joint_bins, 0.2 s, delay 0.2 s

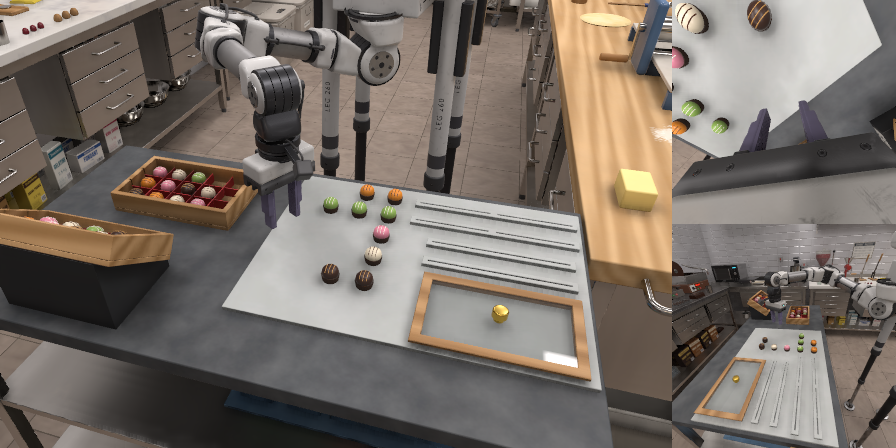R joints 48 106 -87 98 -74 92 -15, 751 14 86, -2 -2 -100, 91 -42 -1, 41. Torso joints 614. Base. Camera 1403 371 603, -75 -30 -59, -37 93 0

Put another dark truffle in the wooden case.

104 123 124 109 123 130 93 95 128 128 128 128
